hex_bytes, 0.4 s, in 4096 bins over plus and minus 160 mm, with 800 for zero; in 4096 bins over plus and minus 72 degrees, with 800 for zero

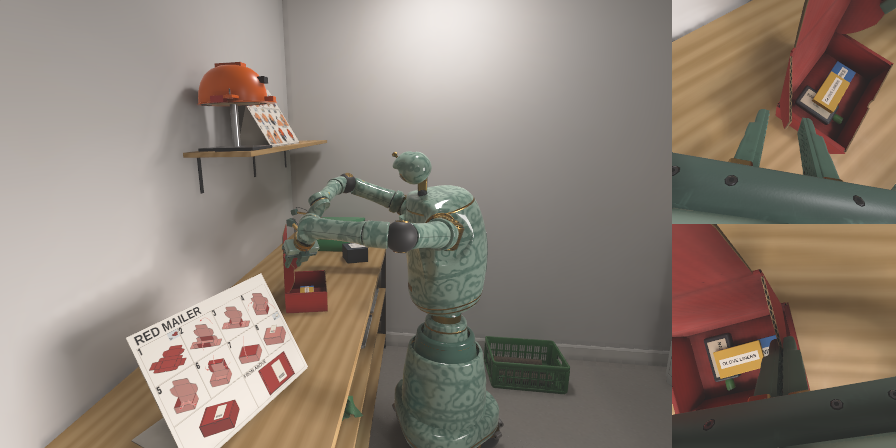R -156 484 1632, -38 93 1, -2 -2 100, 2. L -162 453 1348, -35 75 56, 88 6 48, 32. Base. Camera 668, -1 23 97, 100 3 0

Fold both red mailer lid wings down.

800800800800800800FFF7FE8509808767F673FFFF800800800
